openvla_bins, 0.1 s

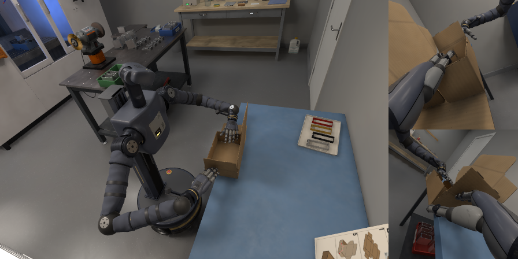R 57 264 1027, 41 28 87, 39 -91 11, 61, tips 70 43 113, 22 115 120, 4 124 122, -15 128 111, -35 116 93. L 202 75 1284, -15 98 15, 12 -13 98, 31, tips 57 -103 74, 27 -144 96, 4 -154 101, -17 -145 97, -39 -121 87. Base. Camera 1783, -12 -73 -67

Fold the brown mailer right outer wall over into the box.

128 128 128 128 128 128 255 131 128 127 128 128 128 128 126 129 128 126 128 129 130 128 128 128 128 128 128 128 82 128 128 128 128 128 128 128 128 128 128 128 128 128 128 128 128 128 128
